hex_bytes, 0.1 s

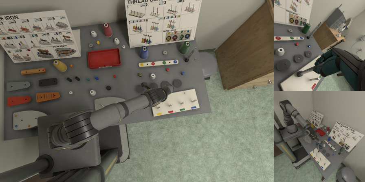R 147 927 179, -2 100 0, 88 2 47, 5, tips 14 32 104, 18 47 104, 3 51 106. Base. Camera 1095, 0 98 20, 100 0 0

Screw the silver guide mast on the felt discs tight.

7FE80E7FC803803A25FFF8048317EC7FD7E07F7800800800800800800
